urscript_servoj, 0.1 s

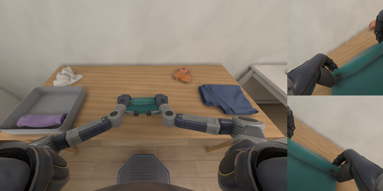R joints 49 57 -120 105 -22 -62 101, 515 -95 844, 47 10 -87, 88 1 48, 9, tips 16 34 125, 21 59 126, 4 58 125, -12 53 122, -28 54 109. L joints 60 45 -116 106 -25 -55 86, 513 105 843, 48 -10 -87, -88 0 -48, 10, tips 18 -33 124, 21 -58 126, 4 -57 126, -13 -52 122, -27 -53 109. Torso joints 572. Base. Head 0 52. Camera 109 0 1427, 62 0 -79, 0 -100 0
servoj([0.8469, 0.9930, -2.0986, 1.8325, -0.3799, -1.0873, 1.7611]) # right
rq_move(231) # right
set_thumb([0.016, 0.034, 0.125]) # right
set_index([0.021, 0.059, 0.126]) # right
set_middle([0.004, 0.058, 0.125]) # right
set_ring([-0.012, 0.053, 0.122]) # right
set_little([-0.028, 0.054, 0.109]) # right
servoj([1.0459, 0.7845, -2.0283, 1.8453, -0.4418, -0.9609, 1.5007]) # left
rq_move(229) # left
set_thumb([0.018, -0.033, 0.124]) # left
set_index([0.021, -0.058, 0.126]) # left
set_middle([0.004, -0.057, 0.126]) # left
set_ring([-0.013, -0.052, 0.122]) # left
set_little([-0.027, -0.053, 0.109]) # left
set_torso([0.572])
set_base([0.000, 0.000, 0.0000])
set_head([-0.0016, 0.9021])

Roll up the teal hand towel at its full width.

servoj([0.8178, 1.0470, -2.0520, 1.8463, -0.2021, -1.0847, 1.6969]) # right
rq_move(234) # right
set_thumb([0.015, 0.035, 0.124]) # right
set_index([0.021, 0.059, 0.125]) # right
set_middle([0.004, 0.059, 0.125]) # right
set_ring([-0.012, 0.060, 0.122]) # right
set_little([-0.028, 0.061, 0.109]) # right
servoj([0.9927, 0.8471, -1.9738, 1.8607, -0.2573, -0.9956, 1.4305]) # left
rq_move(255) # left
set_thumb([0.015, -0.035, 0.124]) # left
set_index([0.021, -0.059, 0.126]) # left
set_middle([0.004, -0.059, 0.126]) # left
set_ring([-0.013, -0.060, 0.122]) # left
set_little([-0.028, -0.058, 0.109]) # left
set_head([0.0005, 0.9022])
